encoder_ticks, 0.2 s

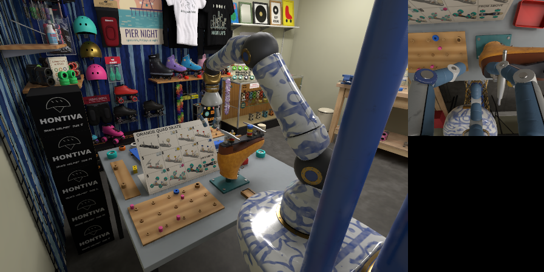R joints -17 32 -28 80 15 72 110, 572 -17 1081, -1 0 -100, -53 -85 1, 37, tips 0 -26 147, 23 13 147, -23 13 146. Torso joints 570. Base. Camera -185 500 1424, 77 -49 -40, -53 -85 0
1856,2409,1726,2960,2219,2869,3294,37,0,-26,147,23,13,147,-23,13,146,570,0,0,2048

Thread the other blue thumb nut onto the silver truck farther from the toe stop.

1841,2423,1804,2971,2191,2825,3086,37,0,-26,147,23,13,147,-23,13,147,570,0,0,2048
